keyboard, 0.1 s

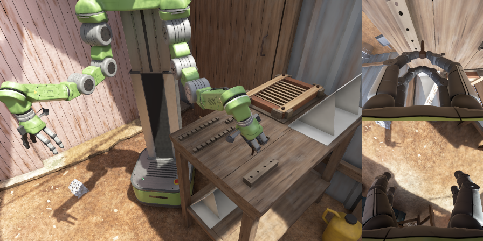R -623 601 696, 0 100 0, 96 0 -29, 126, tips 18 -74 147, 18 74 147, -18 74 147, -18 -74 147. L 247 592 633, 42 89 17, -39 2 92, 9, tips 19 12 146, 18 -13 146, -18 -5 146, -18 5 146. Base. Camera 722, -4 59 81, 100 7 0

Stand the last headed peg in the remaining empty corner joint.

L> d6 r1 w27 q3 x9
